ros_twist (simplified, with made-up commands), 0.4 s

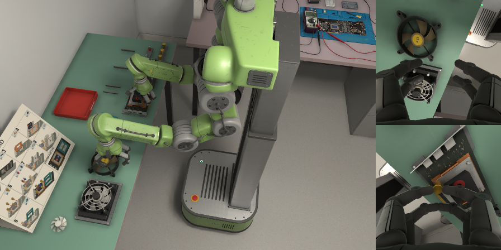R 436 -95 42, -4 -6 -100, 82 -58 0, 14, tips 19 -15 131, 18 15 131, -18 6 130, -18 -6 130. L 458 299 114, 0 0 -100, -97 -24 0, 61, tips 18 38 141, 18 -38 140, -18 -39 140, -18 39 140. Base. Camera 43 892 1295, 11 -57 -82, -98 -18 0

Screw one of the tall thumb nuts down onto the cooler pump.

right_twist: {linear: {x: 0.000, y: 0.001, z: 0.005}, angular: {x: 0.00, y: -0.01, z: -0.04}}
right_gripper: {position: 0.000}
right_thumb: {thumb_x: 0.000, thumb_y: 0.000, thumb_z: 0.000}
right_index: {index_x: 0.000, index_y: 0.000, index_z: 0.000}
right_middle: {middle_x: 0.000, middle_y: 0.000, middle_z: 0.000}
right_ring: {ring_x: 0.000, ring_y: 0.000, ring_z: 0.000}
left_twist: {linear: {x: 0.000, y: 0.000, z: 0.000}, angular: {x: 0.00, y: 0.00, z: 0.00}}
left_gripper: {position: 0.061}
left_thumb: {thumb_x: 0.000, thumb_y: 0.000, thumb_z: 0.000}
left_index: {index_x: 0.000, index_y: 0.000, index_z: 0.000}
left_middle: {middle_x: 0.000, middle_y: 0.000, middle_z: 0.000}
left_ring: {ring_x: 0.000, ring_y: 0.000, ring_z: 0.000}
cmd_vel: {linear: {x: 0.000, y: 0.000}, angular: {z: 0.000}}
